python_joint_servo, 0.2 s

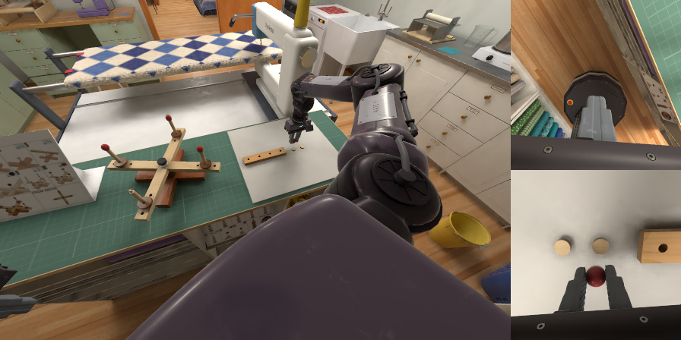R joints 93 72 -123 58 -64 17 -79, 422 -622 50, 0 1 -100, 36 93 1, 22. L joints 140 60 -129 127 -82 22 0, 384 264 263, 0 0 -100, 50 -86 0, 0. Torso joints 774. Base. Head -44 54. Camera 108 -53 656, 42 -40 -81, -69 -72 0
right.servo_j([1.615, 1.250, -2.148, 1.018, -1.113, 0.289, -1.374])
right.gripper.move(0.022)
left.servo_j([2.451, 1.050, -2.250, 2.209, -1.425, 0.384, 0.003])
left.gripper.move(0.000)
torso.move(0.774)
base.move(0.000, 0.000, 0.000)
head.move(-0.764, 0.943)

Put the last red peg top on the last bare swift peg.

right.servo_j([1.682, 1.297, -2.104, 1.182, -1.188, 0.192, -1.291])
right.gripper.move(0.000)
left.servo_j([2.451, 1.050, -2.250, 2.209, -1.425, 0.384, 0.001])
